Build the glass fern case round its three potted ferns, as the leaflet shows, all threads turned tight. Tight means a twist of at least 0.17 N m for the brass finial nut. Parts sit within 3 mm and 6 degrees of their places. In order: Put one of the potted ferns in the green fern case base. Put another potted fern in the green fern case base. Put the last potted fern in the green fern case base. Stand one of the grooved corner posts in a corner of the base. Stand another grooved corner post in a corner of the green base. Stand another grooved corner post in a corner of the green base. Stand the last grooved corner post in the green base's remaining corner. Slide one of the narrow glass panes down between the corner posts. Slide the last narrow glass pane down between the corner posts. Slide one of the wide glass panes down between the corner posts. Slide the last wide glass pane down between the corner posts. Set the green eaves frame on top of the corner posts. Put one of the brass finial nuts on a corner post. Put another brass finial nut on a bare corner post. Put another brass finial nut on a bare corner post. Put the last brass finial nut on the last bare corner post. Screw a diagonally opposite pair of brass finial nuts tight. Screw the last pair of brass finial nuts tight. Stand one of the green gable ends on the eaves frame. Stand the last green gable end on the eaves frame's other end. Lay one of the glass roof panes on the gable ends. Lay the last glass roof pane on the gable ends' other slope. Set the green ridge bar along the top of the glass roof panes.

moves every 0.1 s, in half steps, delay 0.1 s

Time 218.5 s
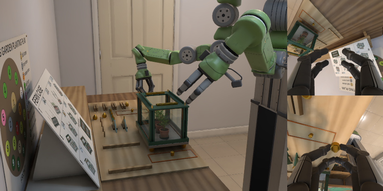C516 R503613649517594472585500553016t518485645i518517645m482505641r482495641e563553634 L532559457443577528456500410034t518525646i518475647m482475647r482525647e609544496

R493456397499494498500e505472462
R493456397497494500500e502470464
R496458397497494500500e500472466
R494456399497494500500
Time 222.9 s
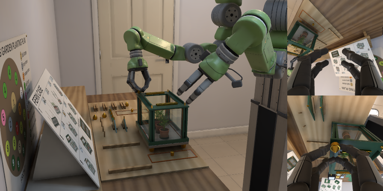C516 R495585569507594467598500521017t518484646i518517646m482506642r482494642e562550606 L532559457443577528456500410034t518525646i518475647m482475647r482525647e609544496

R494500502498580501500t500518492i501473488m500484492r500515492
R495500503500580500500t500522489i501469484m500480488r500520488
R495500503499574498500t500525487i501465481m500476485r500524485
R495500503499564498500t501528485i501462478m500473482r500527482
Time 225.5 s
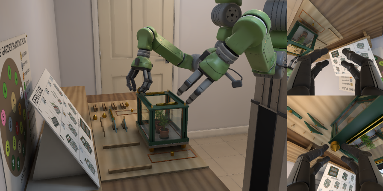C516 R492581570482594471585500448032t518476647i518524647m482524647r482477646e568559606 L532559457443577528456500410034t518525646i518475647m482475647r482525647e609544496

R502450503
R501470502
hold
hold
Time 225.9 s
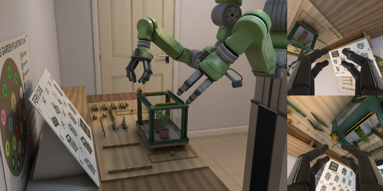C516 R492573569482594471585500448032t518476647i518524647m482524647r482477646e566555605 L532559457443577528456500410034t518525646i518475647m482475647r482525647e609544496

hold
B498497500
B494487500
B488474500
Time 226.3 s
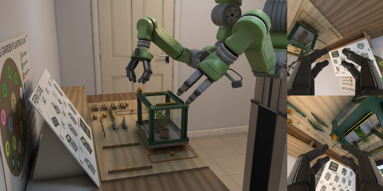C516 R492573570482594471585500448032t518476647i518524647m482524647r482477646e567555606 L532560457443577529456500410034t518525646i518475647m482475647r482525647e609544497

B482462499
B477454499
B474449499
B474448499
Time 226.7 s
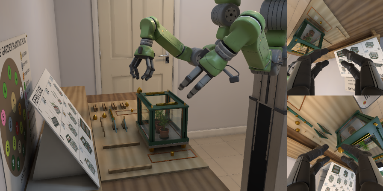C516 R497573593482594471585500448032t518476647i518524647m482524647r482477646e572555629 L537559481443577528455500411034t518525646i518475647m482475647r482525647e614544520

B476451499
B480459500
B485470500
B492483500
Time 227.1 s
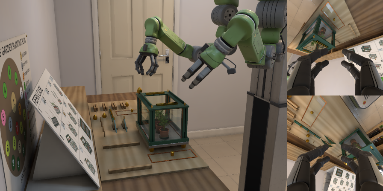C516 R502573614482594470585500448032t518476647i518524647m482524647r482477646e576555648 L542558502443577528455499411034t518525646i518475647m482475647r482525647e618544539

hold
hold
hold
hold
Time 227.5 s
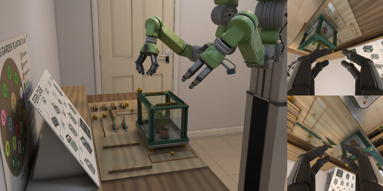C516 R502573613482594471585500448032t518476647i518524647m482524647r482477646e576555649 L541560500443577529455500410034t518525646i518475647m482475647r482525647e618544540

hold
hold
hold
hold
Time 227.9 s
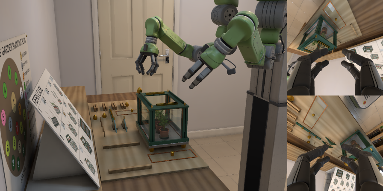C516 R502573615482594471585500448032t518476647i518524647m482524647r482477646e577555650 L542559502443577529455500411034t518525646i518475647m482475647r482525647e619544540

hold
hold
hold
hold
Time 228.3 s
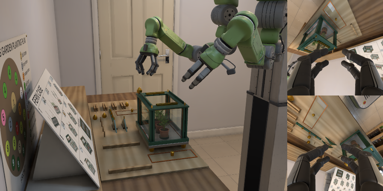C516 R502573614482594471585500448032t518476647i518524647m482524647r482477646e576555650 L542559501443577529455500411034t518525646i518475647m482475647r482525647e618544540

hold
hold
hold
hold
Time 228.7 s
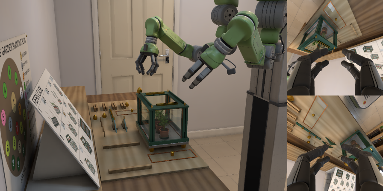C516 R502573614482594471585500448032t518476647i518524647m482524647r482477646e576555650 L542559501443577529455500411034t518525646i518475647m482475647r482525647e618544540

R494512519502504499500t500499500i500502500m500502500r500498501
R487526536502508496500
R479542557503512493500r500498500
R472554571504518492500
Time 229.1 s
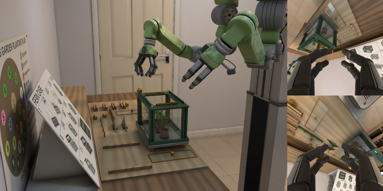C516 R499578621483595473582499443034t518475647i518525647m482525647r482475647e575557652 L542559501443577529455500411034t518525646i518475647m482475647r482525647e618544540

R469560581507524490500
R468560579507528490500
R470562578509530489500
R470562578509530489500
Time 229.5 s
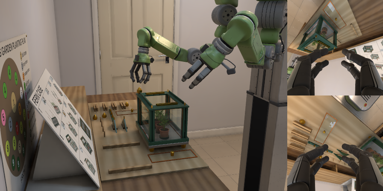C516 R492592638487597481569495428035t518475647i518526647m482526647r482475646e571560656 L542559501443577529455500411034t518525646i518475647m482475647r482525647e618544540

R468562579510532490500
R468562579510532490500
R470560578511530492500
R468558576511528495500
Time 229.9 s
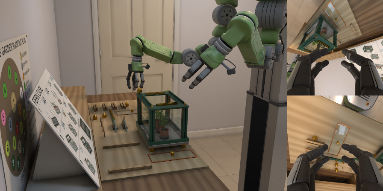C516 R485606655492599490551496414035t518475647i518526647m482526647r482475646e565561660 L542559501443577529455500411034t518525646i518475647m482475647r482525647e619544540

R472554571509524496500
R476548563508518497500
R480542551506514498500
R485534540504510499500
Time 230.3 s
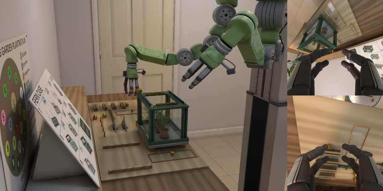C516 R479616668495600496539498408035t518475647i518526647m482526647r482475646e560560663 L542559501443577529455500411034t518525646i518475647m482475647r482525647e619544540

R492528523
R498522511
R501512504
hold
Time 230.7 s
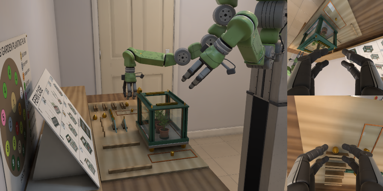C516 R477622673496600498536499407035t518475647i518526647m482526647r482475646e557560665 L542559502443577529455500411034t518525646i518475647m482475647r482525647e619544540

hold
hold
R502498499
hold
hold
R503498500
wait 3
R503500500
hold
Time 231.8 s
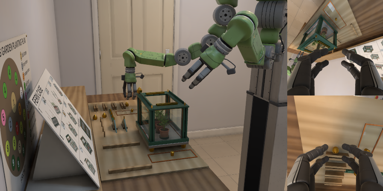C516 R477622673495600498536500407035t518475647i518526647m482526647r482475646e557560665 L542559501443577529455500411034t518525646i518475647m482475647r482525647e619544540

hold
R503498500
hold
R503508500500498500500
R502524499501494502500
R502536499501494502500
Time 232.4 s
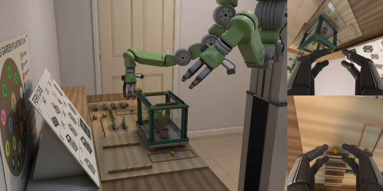C516 R477623672495600498536500407035t518475647i518526647m482526647r482475646e557561665 L542559501443577529455500411034t518525646i518475647m482475647r482525647e619544540

R502540499500496500500
R503536500
R503526500
R501514502
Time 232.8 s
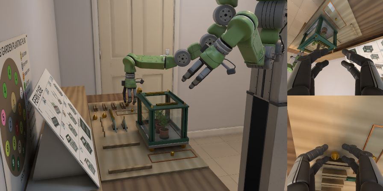C516 R477632672496600498539500408035t518475647i518526647m482526647r482475646e557562665 L542559501443577529455500411034t518525646i518475647m482475647r482525647e619544540

R503504500
hold
R503498500
hold
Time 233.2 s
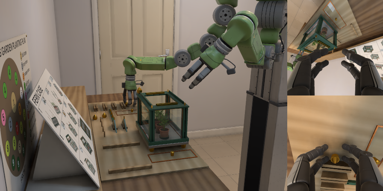C516 R477634672495600498539500408035t518475647i518526647m482526647r482475646e557562665 L542559501443577529455500411034t518525646i518475647m482475647r482525647e619544540

hold
Rt500504500i500496500m500497500r500502500
Rt500509500i500491500m500492500r500508500
Rt500511500i500488500m500488500r500511500
Rt500506500i500494500m500495500r500510500
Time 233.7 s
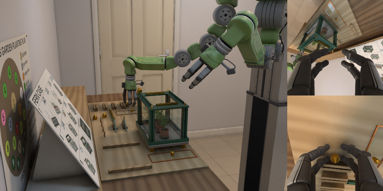C516 R477634672495600498539500408019t518483647i518518647m482519647r482481647e557562665 L542559501443577529455500411034t518525646i518475647m482475647r482525647e619544540

Rr500501500
Rt500505497i500492496m500491496r500508496
Rt500511494i500483492m500481492r500517492
Rt500516492i500477488m500473488r500525488
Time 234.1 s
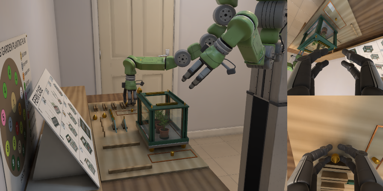C516 R477634672495600498539500408007t518488645i518512645m482518646r482482646e557562665 L542559501443577529455500411034t518525646i518475647m482475647r482525647e619544540

Rt500516492i500477487m500468484r500530484
Rt500511494i500484491m500471485r500528486
Rt500504498i500493497m500481492r500519492
Rt500496501i500503501m500491497r500509497
R502494499t500492502i500509503m500497499r500503499
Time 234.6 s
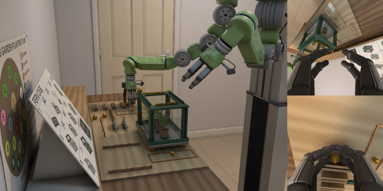C516 R477634672495600498539500408000t518493643i518505642m482517646r482483646e557562665 L542559501443577529455500411034t518525646i518475647m482475647r482525647e619544540

R507478493t500494502m500496499
R515462480500498500500t500501500i500501500m500490496r500510497
R529456455502486499500t500514494i500481491m500474488r500526489
R541452429502472499500t500524486i500467479m500461476r500539477
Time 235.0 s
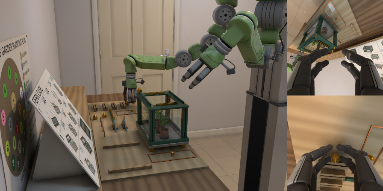C516 R479628669495600498541500409005t518489644i518510643m482517646r482482646e561564663 L541559502443577529455500411034t518525646i518475647m482475647r482525647e619544540

R547452418502462499500t500521487i500470480m500458474r500541474
R547452415500456497500t500514492i500480488m500465481r500534482
R547454415500448497500t500507496i500489494m500474488r500525488
R549454416500444497500t500501499i500498499m500483494r500516494
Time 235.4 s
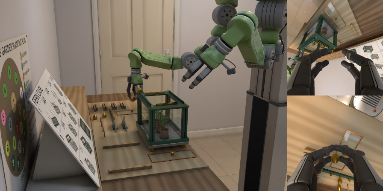C516 R489618651496600498566501425000t518493642i518503641m482516645r482483646e569565656 L542559501443577529455500411034t518525646i518475647m482475647r482525647e619544540

R549454416500440497500t500494502i500508503m500493498r500507498
R547452418500438497500t500492503i500511504m500496499r500503499
R547454418500438497500
R547454420499438496500t500508497i500490496m500481492r500519493
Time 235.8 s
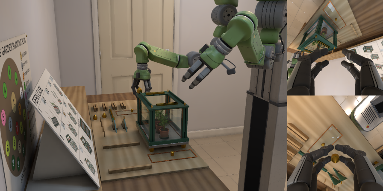C516 R499608633497600498592502460009t518486645i518511644m482518646r482482646e575562650 L542559501443577529455500411034t518525646i518475647m482475647r482525647e618544540

R547454420499436496500t500521489i500472484m500466481r500535482e511464475
R545454419498436497500t500526484i500465476m500458472r500542473e513462474
R547454418499438498500t500517490i500476484m500461477r500538477
R548454419499440498500t500510494i500485491m500469484r500530484
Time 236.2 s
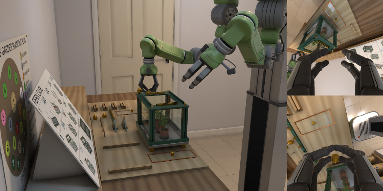C516 R508598615500600497600500507000t518494641i518503640m482516645r482484646e578555645 L542559501443577529455500411034t518525646i518475647m482475647r482525647e618543540

R548452419498444497500t500503498i500494497m500478491r500522491
R545452419496448498500t500497501i500503502m500488496r500512496
R543456426497456500500t500491503i500513505m500497499r500503499e508456473
R538462436499466498500r500503499e506458474
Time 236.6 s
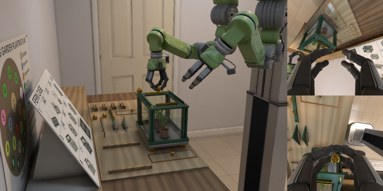C516 R517589600502600497591500542000t518492642i518504641m482517646r482483646e579549640 L542559501443577529455500411034t518525646i518475647m482475647r482525647e618543540

R533468447499474498500t501500500i500501500m500489496r500511496
R526474457497482500500t501516493i500478489m500472487r500528487
R519486472497490500500t500526485i500464476m500459474r500541474
R511496485497494500500t500521487i500470479m500458473r500541473
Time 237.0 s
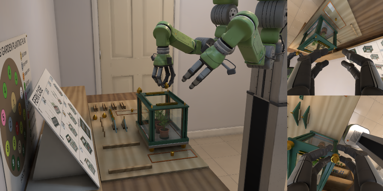C516 R525582586503600497579500561000t519493641i518504641m482516646r482483646e581542634 L542559501443577529455500411034t518525646i518475647m482475647r482525647e618543540

R507502495t500513492i500481488m500465480r500534480
R503500500t500507497i500490495m500474487r500526488
Rt499500500i500499500m500483493r500517493
Rt500493503i500508504m500492498r500507498
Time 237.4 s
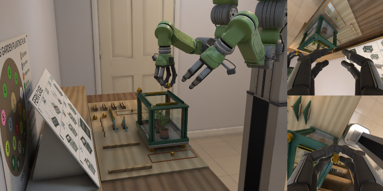C516 R526582584503600496578500562000t519493642i518504641m482516646r482483646e581542634 L542559501443577529455500411034t518525646i518475647m482475647r482525647e618543540

Rt500491503i500512505m500497499r500503499
Rm500496499r500503499
Rt500508497i500490495m500480492r500520492
Rt500522489i500470482m500465480r500535481
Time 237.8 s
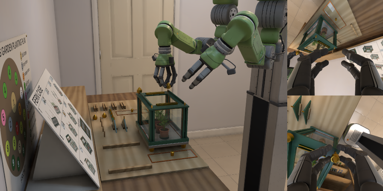C516 R526582584503600496578500562013t518485645i518514645m482518646r482482646e581542634 L542559501443577529455500411034t518525646i518475647m482475647r482525647e618543540

Rt500526485i500465475m500458472r500542473
Rt500516490i500477485m500461476r500538477
R501498504t500510494i500486492m500470484r500531484
Rt500503498i500495498m500478490r500522490
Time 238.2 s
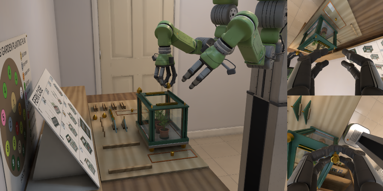C516 R526582584503600496578500562000t518493641i518503640m482516645r482483646e581542634 L542559501443577529455500411034t518525646i518475647m482475647r482525647e618543540

Rt500496502i500504503m500488496r500512496
Rt500490503i500513505m500497499r500503499
Rt500491503m500497499
Rt500506497i500493496m500481492r500520492
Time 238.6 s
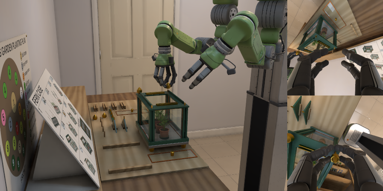C516 R525582584503600496578500562008t518486644i518511644m482517646r482482646e581542634 L542559501443577529455500411034t518525646i518475647m482475647r482525647e618543540

Rt500522489i500472483m500465481r500535481
Rt500527485i500465476m500458473r500542473
Rt500518490i500475483
Rt500511493i500483490m500466481r500534481
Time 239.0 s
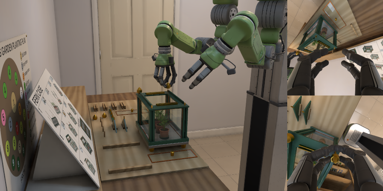C516 R525582584503600496578500562000t518493641i518504640m482516646r482483646e581542634 L542559501443577529455500411034t518525646i518475647m482475647r482525647e618543540

Rt500505497i500492496m500475488r500525488
Rt500498501i500501501m500484494r500516494
Rt500492503i500510505m500494498r500506498
Rt500490503i500513505m500497499r500503499
Rt500497501i500505502m500491497r500509497
Rt500513494i500482491m500474488r500526488
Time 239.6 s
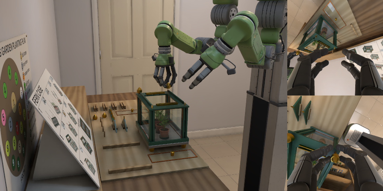C516 R525582584503600496578500562012t518485644i518513644m482517646r482482646e581542634 L542559501443577529455500411034t518525646i518475647m482475647r482525647e618543540

Rt500526487i500466478m500460476r500540476
Rt500523487i500469479m500458473r500542473
Rt500515491i500479486m500462477r500538477
Rt500508495i500487493m500470484r500530485
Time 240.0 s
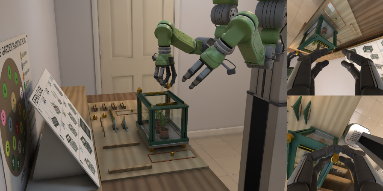C516 R525582584503600496578500562000t518493641i518504640m482516646r482483646e581542634 L542559501443577529455500411034t518525646i518475647m482475647r482525647e618543540

Rt500502499i500496498m500479491r500521491
Rt500495502i500505503m500489496r500511496
Rt500490504i500513505m500497499r500503499
hold
Rt500503499i500497499m500485494r500515495
Rt500519491i500475487m500469484r500531485
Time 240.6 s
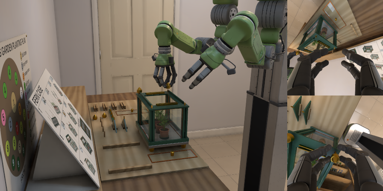C516 R525582584503600496578500562012t518485644i518513644m482517646r482482646e581542634 L542559501443577529455500411034t518525646i518475647m482475647r482525647e618543540

Rt500527484i500463475m500458472r500542473
Rt500519488i500473481m500459473
Rt500512493i500483489m500466481r500534481
Rt500505497i500492496m500475488r500525488
Rt500499501i500501501m500484494r500516494
Rt500492503i500510504m500494498r500506498
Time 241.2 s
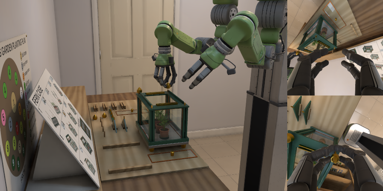C516 R525582584503600496578500562000t518492641i518504640m482516646r482483646e581542634 L542559501443577529455500411034t518525646i518475647m482475647r482525647e618543540

Rt500490503i500513505m500497499r500503499
Rt500499501i500501501m500488496r500513496
Rt500515493i500479489m500471486r500529486
Rt500527485i500464476m500458473r500542473
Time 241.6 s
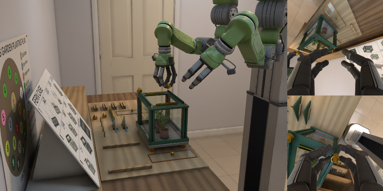C516 R525582584503600496578500562000t518491642i518506641m482517646r482483646e581542634 L542559501443577529455500411034t518525646i518475647m482475647r482525647e618543540

Rt500521487i500472480
Rt500514492i500481488m500464479r500536479
Rt500508496i500489494m500472486r500528486
Rt500501499i500498499m500481492r500519492
Rt500494502i500507504m500491497r500509497
Rt500490503i500513505m500497499r500503499
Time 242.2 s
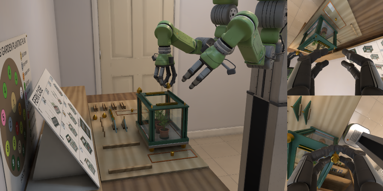C516 R525582584503600496578500562000t518492641i518504640m482516646r482483646e581542634 L542559501443577529455500411034t518525646i518475647m482475647r482525647e618543540

Rt500492503i500511505
Rt500507498i500491496m500480492r500520492
Rt500522489i500471483m500465481r500535481
Rt500527485i500465476m500458473r500542474
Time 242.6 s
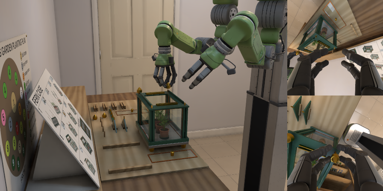C516 R525582584503600496578500562000t518493641i518504640m482516646r482483646e581542634 L542559501443577529455500411034t518525646i518475647m482475647r482525647e618543540

Rt500516491i500478485m500462477r500538477
Rt500509495i500486492m500470484r500530484
Rt500503498i500495498m500478490r500522490
Rt500496501i500504502m500488495r500512495
Rt500490503i500513505m500497499r500503499
Rt500491503i500512505
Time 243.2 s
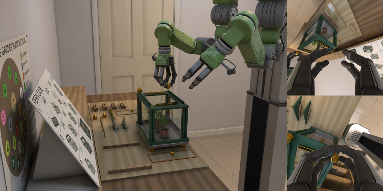C516 R525582584503600496578500562000t518490642i518506641m482517646r482483646e581542634 L542559501443577529455500411034t518525646i518475647m482475647r482525647e618543540

Rt500499501i500503501m500491497r500509497
Rt500515494i500480490m500474488r500526488
Rt500526486i500465477m500460475r500540476
Rt500523487i500469479m500458473r500541474
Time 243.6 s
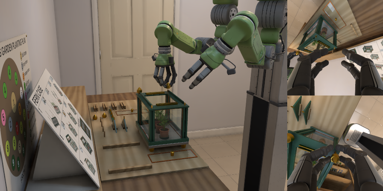C516 R525582584503600496578500562000t518493641i518503640m482516646r482483646e581542634 L542559501443577529455500411034t518525646i518475647m482475647r482525647e618543540

Rt500514493i500481489m500465480r500535480
Rt500507496i500490495m500473487r500527487
Rt500500499i500498500m500482493r500518493
Rt500494503i500508504m500492498r500508498
Rt500491503i500513505m500497499r500503499
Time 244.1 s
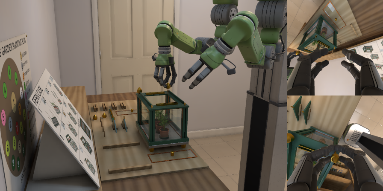C516 R525582584503600496578500562000t518491642i518505641m482517646r482483646e581542634 L542559501443577529455500411034t518525646i518475647m482475647r482525647e618543540

Rt500495502i500508503m500493497r500507497
Rt500511495i500486493m500475489r500525489
Rt500524487i500467479m500461477r500539477
Rt500524486i500468478m500458473r500542474
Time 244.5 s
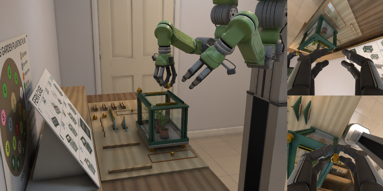C516 R525582584503600496578500562000t518493641i518504640m482516646r482483646e581542634 L542559501443577529455500411034t518525646i518475647m482475647r482525647e618543540

Rt500516490i500477484m500461475r500539476
Rt500510495i500486492m500469483r500531484
Rt500503498i500494497m500477490r500523490
Rt500496501i500503502m500487495r500513495
Rt500490503i500513505m500497499r500503499
Rt500491504r500503499
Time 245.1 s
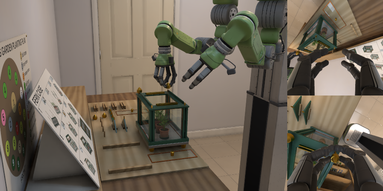C516 R525582584503600496578500562000t518490642i518505641m482517646r482483646e581542634 L542559501443577529455500411034t518525646i518475647m482475647r482525647e618543540

Rt500504499i500495498m500482493r500518493
Rt500520490i500473485m500466482r500534482
Rt500527484i500464476m500458473r500542473
Rt500517490i500477484m500461475r500539476
